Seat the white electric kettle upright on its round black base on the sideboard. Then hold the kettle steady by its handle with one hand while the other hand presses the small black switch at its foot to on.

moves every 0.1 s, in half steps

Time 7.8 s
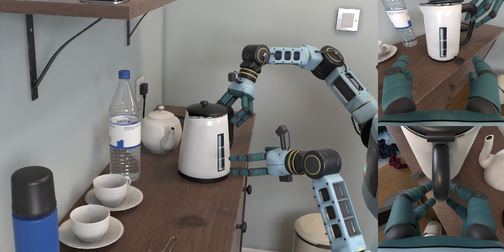C519 R536623618466585459423500564025t519479631i519520630m481520630r481480630e622587677 L547629554439530573578504563112t519566631i519434631m481434631r481566631e608672476

Rt500496501i500505501m500505501r500495501
hold
hold
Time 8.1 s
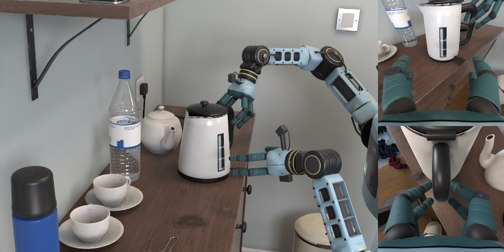C519 R536623618466585459423500564031t519476631i519523631m481523631r481477631e621588677 L547629554439530573578504563112t519566631i519434631m481434631r481566631e608673476

Rt500505500i500496501m500496501r500504501
hold
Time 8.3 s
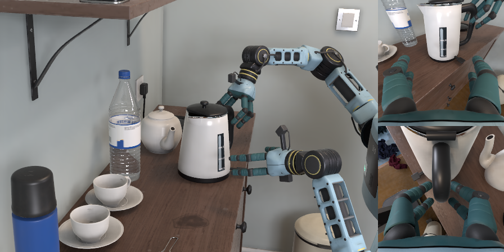C519 R536623618466585459423500564027t519478631i519522631m481522631r481478631e622588677 L547629554439530573578504563112t519566631i519434631m481434631r481566631e608673476

Rt500505500i500495500m500495500r500505500
Rt500505500i500494500m500494500r500506500
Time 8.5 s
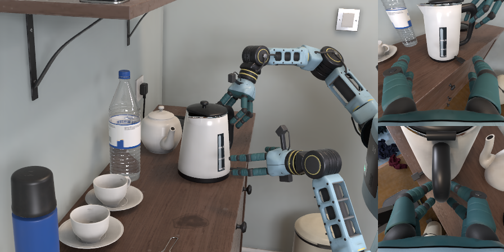C519 R536623618466585459423500564022t519481631i519519631m481519631r481481631e622588677 L547629554439530573578504563112t519566631i519434631m481434631r481566631e608673476

Rt500505500i500494500m500494500r500506500
Rt500505500i500495500m500495500r500505500
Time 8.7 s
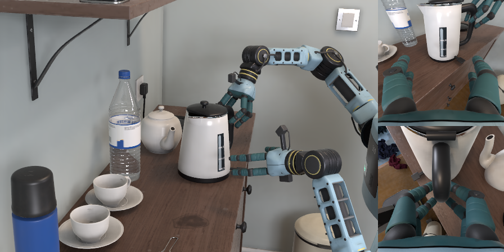C519 R536623618466585459423500564015t519485631i519516631m481516631r481484631e622588677 L547629554439530573578504563112t519566631i519434631m481434631r481566631e608673476

Rt500505500i500494500m500494500r500506500
Rt500505500i500494500m500499500r500506500
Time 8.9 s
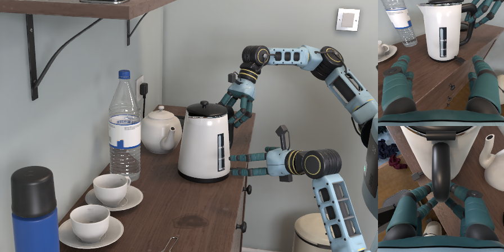C519 R536623618466585459423500564009t519488631i519513631m481514632r481487631e622588677 L547629554439530573578504563112t519566631i519434631m481434631r481566631e608673476

Rt500505500i500494500r500506500
Rt500505500i500494500r500500499
